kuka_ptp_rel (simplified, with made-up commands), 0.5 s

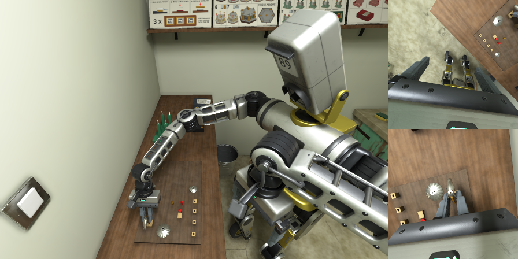R joints 78 26 -97 54 -80 57 -35, 607 -155 73, 18 30 -94, 86 -51 0, 16. L joints 119 40 -91 107 117 -100 69, 379 140 378, 0 0 -100, 0 -100 0, 110. Torso joints 477. Base. Camera 596 275 809, -36 -71 -61, -88 47 -3

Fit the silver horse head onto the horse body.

R: PTP_REL {A1 5.84, A2 19.19, A3 -1.06, A4 24.95, A5 -2.45, A6 2.51, A7 6.87}
R: GRIP(10.2)
L: PTP_REL {A1 0.01, A2 -0.02, A3 0.00, A4 -0.05, A5 0.01, A6 -0.02, A7 -0.02}
